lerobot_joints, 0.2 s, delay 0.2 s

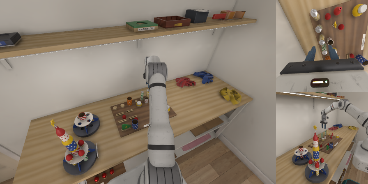R joints 26 58 56 0 66 75, 703 -308 955, 0 0 -100, -98 18 0, 44. Torso joints 547. Camera 0 115 1586, 68 -31 -66, -42 -91 0
{"j1.pos": 25.6, "j2.pos": 58.3, "j3.pos": 55.7, "j4.pos": -0.1, "j5.pos": 66.2, "j6.pos": 74.6, "grip.pos": 40, "t1.pos": 546.8}

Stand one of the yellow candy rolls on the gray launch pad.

{"j1.pos": 25.7, "j2.pos": 60.9, "j3.pos": 55.8, "j4.pos": -0.1, "j5.pos": 63.5, "j6.pos": 74.4, "grip.pos": 40, "t1.pos": 546.8}
